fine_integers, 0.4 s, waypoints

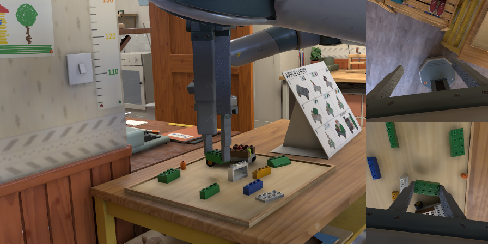R 616 -481 868, 0 0 -100, 77 -64 0, 63. L 515 88 1090, 0 0 -100, 0 -100 0, 128. Base. Camera 404 717 1212, 24 -95 -20, -97 -24 -5
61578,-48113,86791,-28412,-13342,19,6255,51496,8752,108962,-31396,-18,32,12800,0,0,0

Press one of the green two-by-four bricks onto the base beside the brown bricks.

61407,-51205,90057,-30592,-7070,9,4955,51484,8745,108991,-31407,-16,13,12800,-6,-12,-2
